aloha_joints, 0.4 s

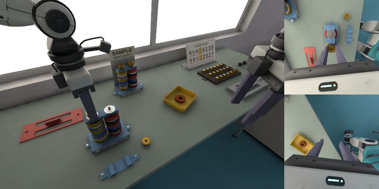R joints 140 65 -123 115 -67 94 -33, 377 -320 1052, 0 0 -100, -98 21 0, 69. L joints 140 23 -135 104 134 -66 173, 428 137 1024, 0 0 -100, -86 -50 0, 31. Torso joints 351. Base. Head -4 41. Camera 154 -7 1328, 75 -6 -66, -8 -100 0
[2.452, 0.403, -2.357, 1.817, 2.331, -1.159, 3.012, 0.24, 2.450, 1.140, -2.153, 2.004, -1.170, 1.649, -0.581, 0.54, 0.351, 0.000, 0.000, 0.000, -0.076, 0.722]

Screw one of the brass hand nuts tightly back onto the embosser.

[2.420, 0.432, -2.312, 1.818, 2.287, -1.190, 2.839, 0.16, 2.450, 1.139, -2.153, 2.004, -1.169, 1.648, -0.580, 0.54, 0.351, 0.000, 0.000, 0.000, -0.076, 0.722]
